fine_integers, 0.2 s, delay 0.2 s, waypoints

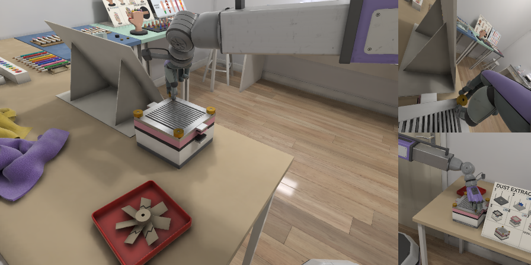R 796 -25 880, -1 0 -100, 70 -71 -1, 21, tips 16 29 122, 25 65 123, 5 64 124, -8 29 68, -17 30 58. Base. Camera 391 517 1216, 40 -71 -58, -85 -52 5
79612,-2506,87957,-29009,-11930,197,2074,1570,2866,12153,2456,6456,12317,479,6424,12356,-798,2860,6752,-1714,3035,5811,0,0,0

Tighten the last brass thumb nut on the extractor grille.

79678,-2501,87912,-25600,-18112,46,2649,1569,2462,12153,2457,6912,12318,585,6874,12304,-801,2863,6856,-1703,3037,5921,6,10,8
